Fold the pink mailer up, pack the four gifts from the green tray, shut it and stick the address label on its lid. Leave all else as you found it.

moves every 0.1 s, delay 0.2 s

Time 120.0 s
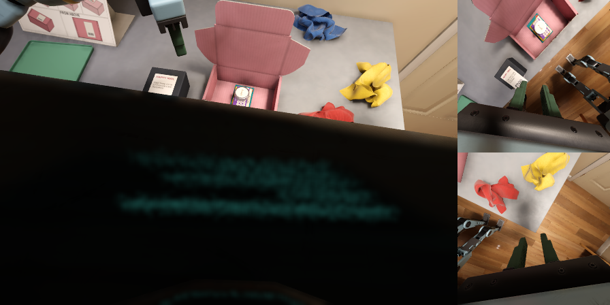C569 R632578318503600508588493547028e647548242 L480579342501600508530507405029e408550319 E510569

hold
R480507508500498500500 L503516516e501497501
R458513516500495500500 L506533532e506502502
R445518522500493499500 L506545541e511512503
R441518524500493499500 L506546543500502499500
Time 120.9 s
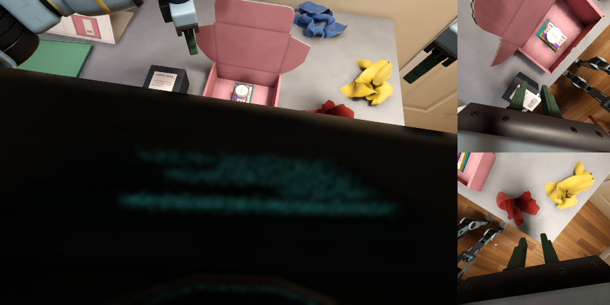C569 R601588330503600508581493558028e639554260 L482599364506600504516503401029e414555320 E510569

R445518522500493500500 L505487539498521494500
R443520522500493500500 L509494532499511496500
R440518524501493500500 L508497521
R440517525501492500500
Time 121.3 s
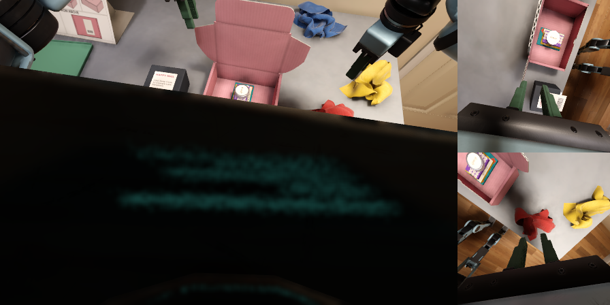C569 R573597341503600508574493566028e622559281 L484595383516599496479499402029e427550325 E510569

R455509529500483503500
R477497534499470507500 L500500500
R500486539499465509500
R514482542499467510500
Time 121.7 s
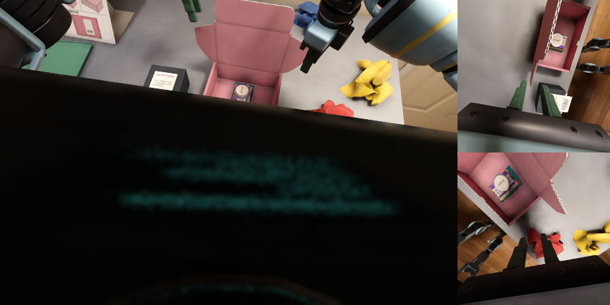C569 R554601351499600507560495580028e609561291 L485595385517599496478500402029e430550326 E510569

R514485540500477508500
R507492535502489505500
R502497522502496503500
R501499509501499501500
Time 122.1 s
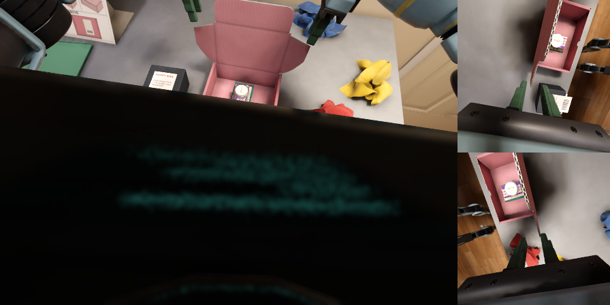C569 R557595368485599503524501597028e600555297 L485595385516599496479500402029e430550326 E510569

R502499502
hold
hold
hold
